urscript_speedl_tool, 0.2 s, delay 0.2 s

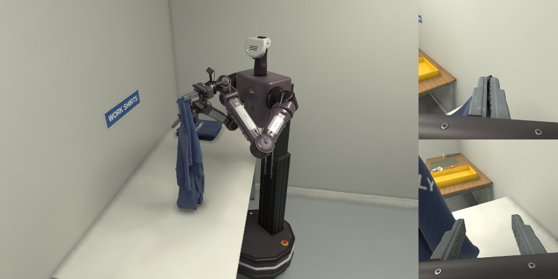R -197 686 1457, -51 24 -82, -85 2 53, 60. L -128 447 1263, -85 12 -52, -52 -2 85, 3. Base. Camera 1909, -2 47 88, 100 4 0

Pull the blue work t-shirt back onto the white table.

speedl(in_tool([-0.013, 0.016, -0.021, 0.12, 0.11, -0.06]), a=5) # right
rq_move(117) # right
speedl(in_tool([0.104, 0.005, 0.008, 0.04, 0.13, 0.01]), a=5) # left
rq_move(255) # left
set_base([0.000, 0.000, 0.00])
